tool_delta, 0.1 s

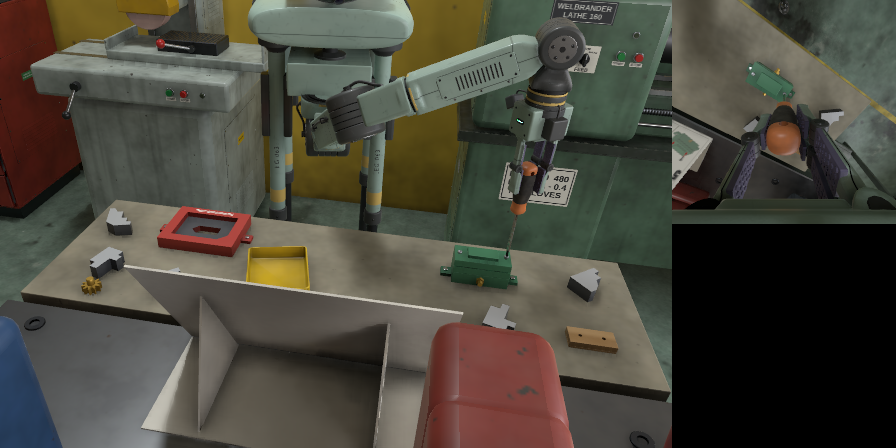R 358 465 892, 0 100 0, 93 0 38, 31. Base. Camera 1594, 2 54 84, 100 -3 0

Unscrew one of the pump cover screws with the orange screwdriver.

R501500499500499546491 B500500500
